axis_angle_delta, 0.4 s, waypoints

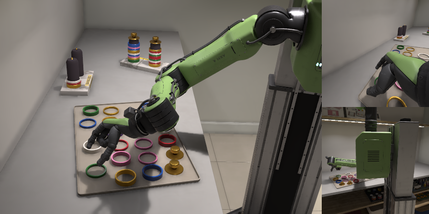R 407 -576 893, 44 -46 -77, -71 -70 1, 44, tips 15 6 125, 15 87 125, 6 43 75, -10 40 66. Base. Camera 1117 -234 1450, -86 -20 -47, -25 97 5

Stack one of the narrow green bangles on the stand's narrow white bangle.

position: -4.3 1.8 -3.8; rotation: 0.18 0.00 -0.98 6.0; gripper: 4.4; thumb: 0.0 0.0 0.0; index: 0.0 0.0 0.0; middle: 0.0 0.0 -0.2; ring: 0.0 0.0 -0.2
base: 0.0 0.0 0.0
